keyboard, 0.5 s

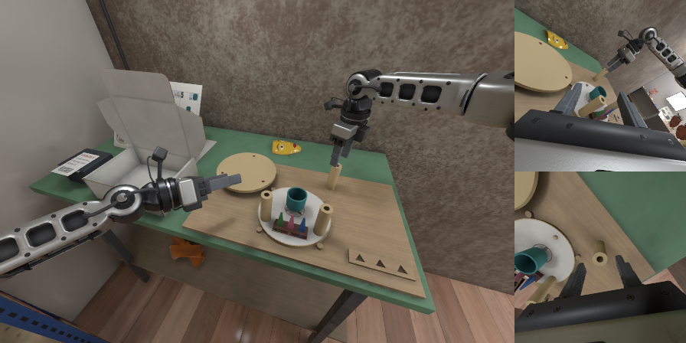R 249 346 478, 0 100 0, 73 0 68, 55. L -67 312 346, 84 16 52, 52 -55 -66, 65. Base. Camera 483, 0 64 77, 100 0 0

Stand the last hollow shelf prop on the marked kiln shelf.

L> a7 f51 w39 k23 q29 l28
